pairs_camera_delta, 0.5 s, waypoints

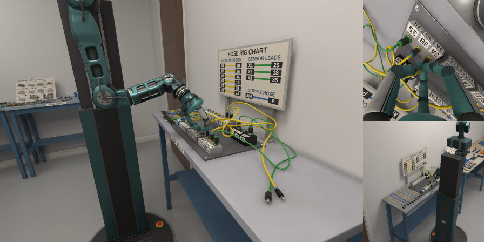R 99 27 775, 53 82 21, -40 2 92, 2, tips 0 -10 152, 6 3 150, -9 5 152. Base. Camera 1230, -6 -95 -30

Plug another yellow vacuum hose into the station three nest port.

position x=+5 y=-4 z=-1 rotation rx=+1.2 ry=-4.8 rz=+14.8 grip=+12 thumb thumb_x=+0 thumb_y=-5 thumb_z=+0 index index_x=+7 index_y=+4 index_z=+2 middle middle_x=-3 middle_y=+2 middle_z=+0 | base forward=+0 left=+0 turn_left=+0.0
